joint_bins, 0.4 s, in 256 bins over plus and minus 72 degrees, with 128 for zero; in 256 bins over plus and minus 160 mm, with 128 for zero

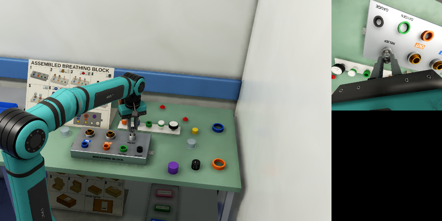R joints 40 -3 109 0 74 -54, 490 -354 906, 0 0 -100, -26 97 0, 20. Base. Camera -713 -251 1845, 80 -17 -57, -16 -98 5

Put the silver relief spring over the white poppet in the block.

128 129 131 128 125 128 36 128 128 128
